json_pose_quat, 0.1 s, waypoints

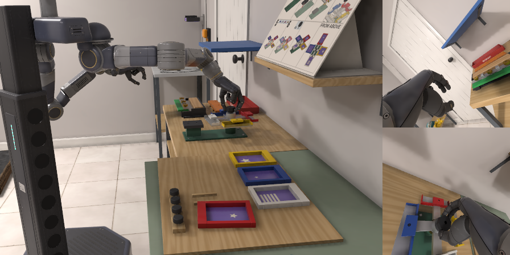R 517 -495 117, 0 0 -100, 44 -90 0, 31, tips 14 23 125, 23 69 125, 6 69 125, -10 43 56, -22 42 51. L 561 117 162, 63 -11 -77, -72 30 -63, 27, tips 15 -26 124, 24 -68 125, 6 -68 125, -10 -40 66, -22 -39 60. Base. Camera -716 -1370 517, 71 63 -31, 66 -75 -2
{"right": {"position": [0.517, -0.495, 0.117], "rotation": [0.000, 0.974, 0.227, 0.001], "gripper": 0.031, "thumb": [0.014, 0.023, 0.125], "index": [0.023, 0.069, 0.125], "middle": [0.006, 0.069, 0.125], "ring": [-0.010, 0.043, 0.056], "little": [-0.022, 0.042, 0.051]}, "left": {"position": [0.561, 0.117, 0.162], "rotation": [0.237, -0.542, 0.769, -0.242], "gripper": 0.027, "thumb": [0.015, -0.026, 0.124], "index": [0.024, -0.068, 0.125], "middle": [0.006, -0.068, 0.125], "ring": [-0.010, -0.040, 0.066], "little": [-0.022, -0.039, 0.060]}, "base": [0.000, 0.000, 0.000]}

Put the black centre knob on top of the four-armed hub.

{"right": {"position": [0.518, -0.494, 0.116], "rotation": [0.001, 1.000, -0.022, -0.001], "gripper": 0.017, "thumb": [0.015, 0.026, 0.125], "index": [0.023, 0.067, 0.125], "middle": [0.006, 0.067, 0.125], "ring": [-0.011, 0.042, 0.056]}, "left": {"position": [0.562, 0.118, 0.161], "index": [0.024, -0.067, 0.125], "middle": [0.006, -0.067, 0.125], "little": [-0.021, -0.039, 0.060]}}
